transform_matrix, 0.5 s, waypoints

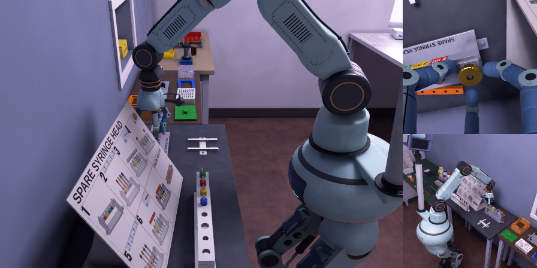R 495 -127 922, 0 0 -100, 72 69 0, 40, tips 0 -28 146, 22 15 145, -22 17 146. Base. Camera 401 823 1452, -5 -87 -49, -100 5 1
matrix: -0.690 0.723 -0.005 0.495 0.723 0.690 0.003 -0.127 0.005 -0.001 -1.000 0.922; gripper: 0.040; thumb: 0.000 -0.028 0.146; index: 0.022 0.015 0.145; middle: -0.022 0.017 0.146
base: 0.000 0.000 0.000

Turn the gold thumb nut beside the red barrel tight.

matrix: -0.690 0.723 -0.005 0.495 0.723 0.690 0.003 -0.127 0.006 -0.002 -1.000 0.921; gripper: 0.036; thumb: 0.000 -0.027 0.146; index: 0.023 0.013 0.146; middle: -0.023 0.013 0.146
